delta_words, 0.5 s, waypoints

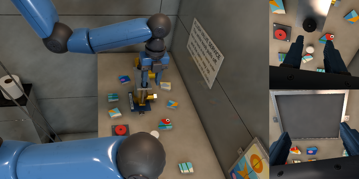R 29 524 164, 0 100 0, -29 0 96, 94. L 92 524 596, 0 100 0, 98 0 19, 40. Base. Camera 722, 4 69 72, 100 -6 0

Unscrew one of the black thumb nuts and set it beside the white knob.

R right 0 L left 27 down 6 away 112 cw 2 B500500500
